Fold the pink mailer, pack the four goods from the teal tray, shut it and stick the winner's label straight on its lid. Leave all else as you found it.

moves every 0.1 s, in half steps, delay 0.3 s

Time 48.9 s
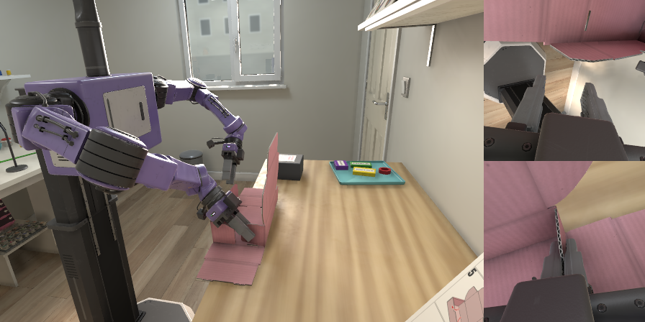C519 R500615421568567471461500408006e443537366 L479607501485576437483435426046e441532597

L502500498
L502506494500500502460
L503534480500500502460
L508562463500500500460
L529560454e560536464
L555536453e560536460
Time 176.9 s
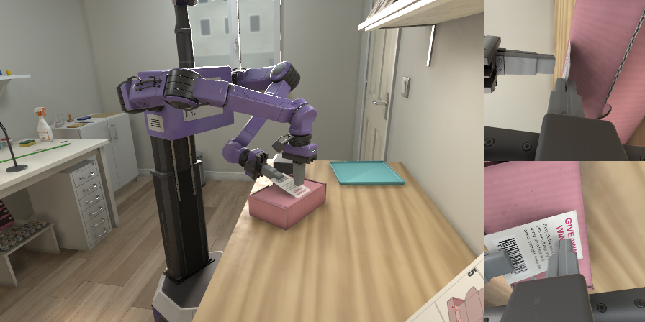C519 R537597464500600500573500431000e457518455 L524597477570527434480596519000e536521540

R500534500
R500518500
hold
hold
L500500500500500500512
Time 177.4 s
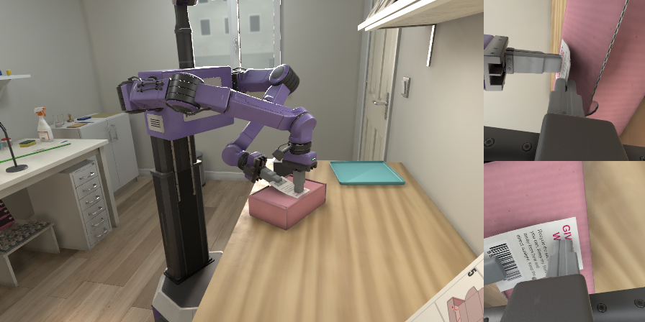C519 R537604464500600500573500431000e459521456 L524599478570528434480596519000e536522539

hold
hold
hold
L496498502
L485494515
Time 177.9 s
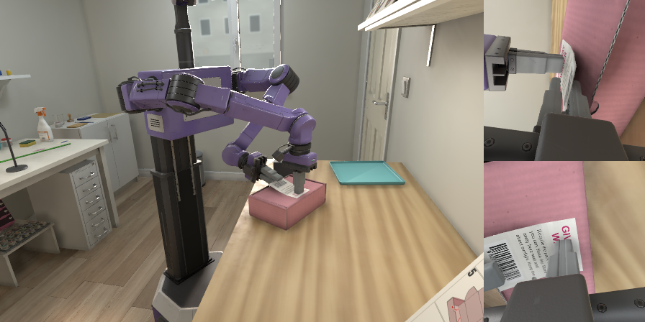C519 R537604464500600500573500431000e459521456 L524599478570527434480596519013e536522539

L472486532e510506507
L471472552
R498504502 L482458567
R492492506 L495446580
R483480515e485484487 L503442584
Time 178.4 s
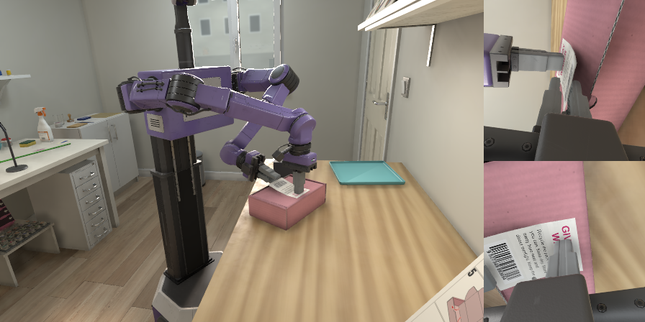C519 R537604464500600500573500431000e459521456 L520597483570528434480596519013e537523541

R468480530e479476481 L504456560
R458490541e475476480 L502478530
R464508532
R481518515
R496522502
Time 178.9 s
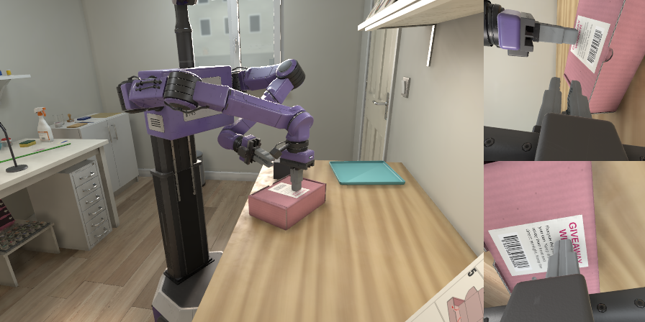C519 R534601468500600500573500431000e455517453 L519587497570528434480596519013e543517548

R500522500
hold
hold
hold
R500508502
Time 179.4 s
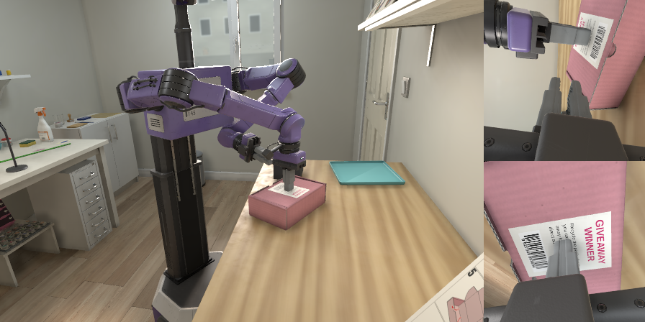C519 R530604471500600500573500431000e455518453 L519587497570527434480596519013e543517547

R498494502 L500500500
R492480506
R473478524
R456484541e479474487
R460502539
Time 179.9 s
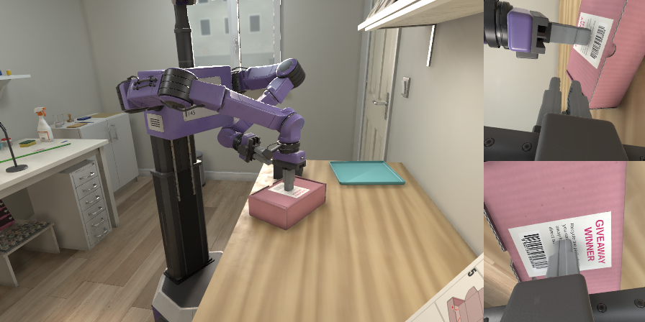C519 R530604471500600500573500431000e454517452 L519587497570527434480596519013e543518547

R477514521
R494522506
R500524500
R500516500
hold
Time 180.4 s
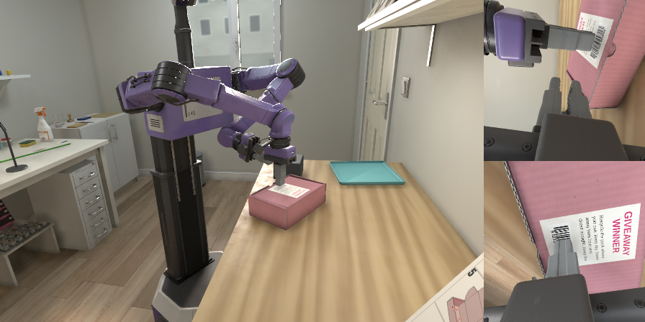C519 R524602477500600500573500431000e452514451 L519587497570527434480596519013e543518548

hold
R500504500
R498488500
R498472500
R500468500
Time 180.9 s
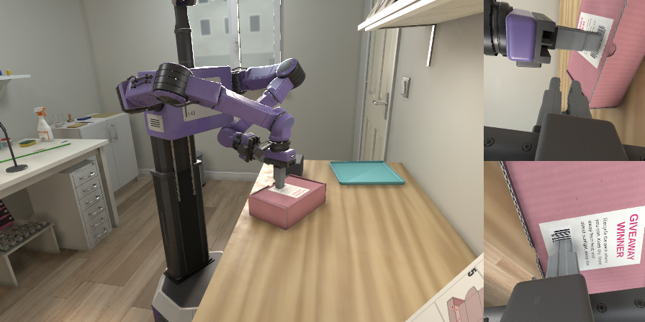C519 R524604477500600500573500431000e452514451 L519587497570527434480596519013e543518547

R500480502
hold
hold
hold
R509462487500500500540e496490498 L500500500500500500540
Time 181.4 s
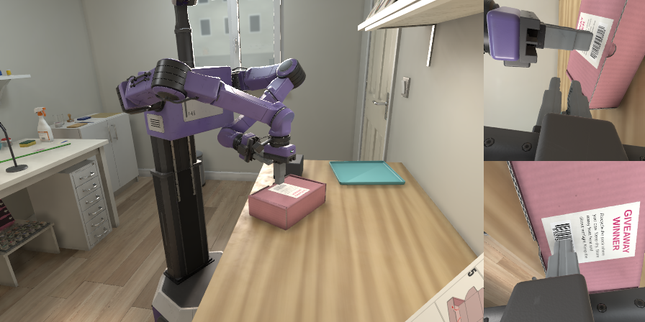C519 R524600477500600500573500431000e451512451 L519587497570527434480596519013e543518548

R520426475500500500540e492476500 L500500500500500500540
R535400456500500500540e496474504 L500500500500500500540
R545404445500500500533 L500500500500500500512
R552406437
R550414439
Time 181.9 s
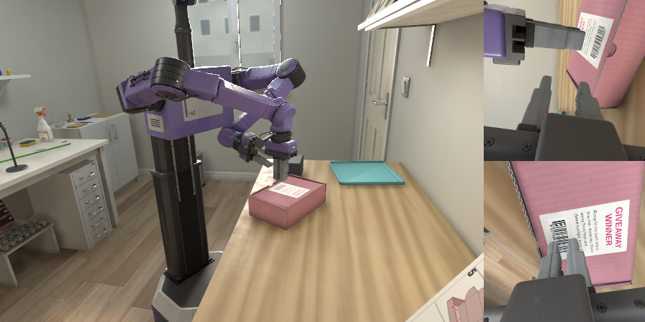C519 R527590473500600500573500431040e450509451 L519587497570527434480596519054e543518547

R535440458
hold
hold
hold
hold
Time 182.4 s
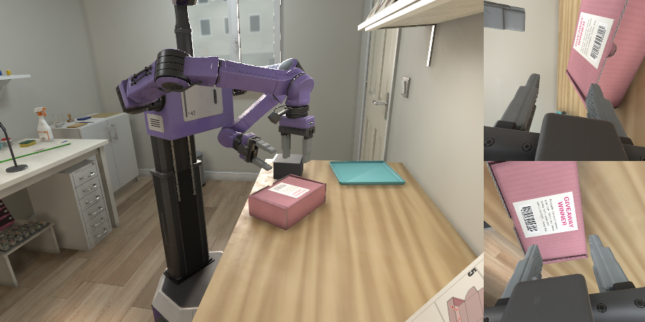C519 R536574462500600500573500431060e453506455 L520587497570527434480596519060e543517547

L500476500
L500452500
L500432500
L500434502e512456529
L500454500
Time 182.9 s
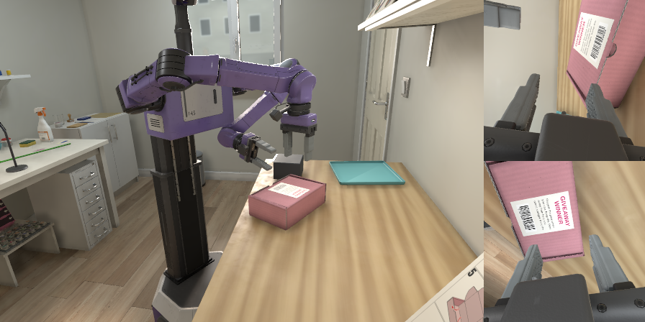C519 R536574462500600500573500431060e453506455 L519585497570527434480596519060e543515549

hold
hold
L500500500
hold
hold
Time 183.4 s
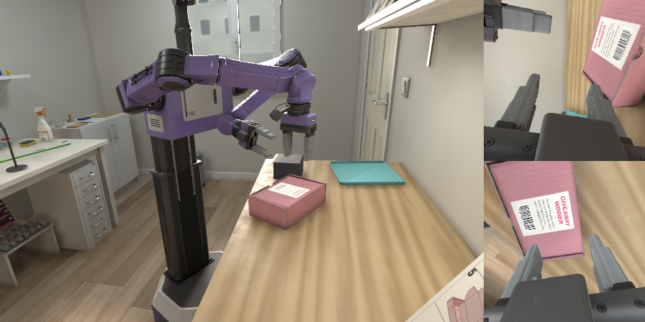C519 R536574462500600500573500431060e453506455 L519574497570528434480596519060e545509553

hold
hold
hold
hold
hold
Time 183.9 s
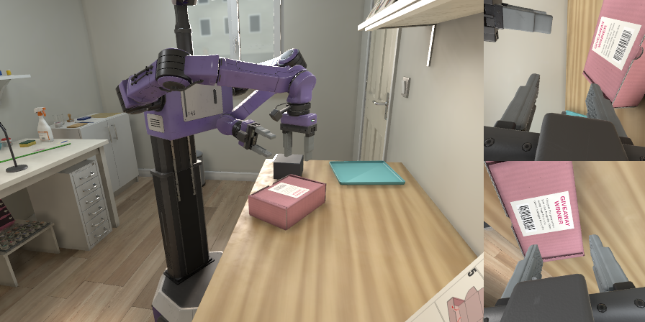C519 R536574462500600500573500431060e453506455 L519574497570527434480596519060e545509553

hold
hold
hold
hold
hold
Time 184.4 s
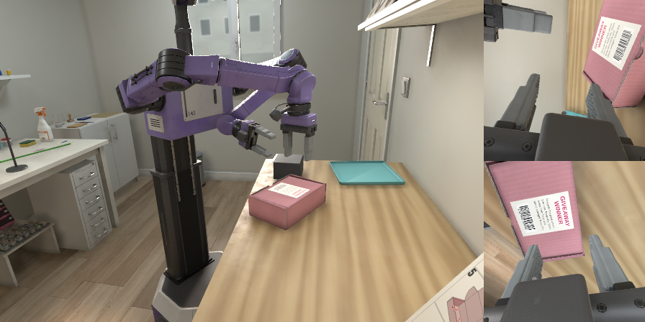C519 R536574462500600500573500431060e453506455 L519575497570527434480596519060e545509553

done
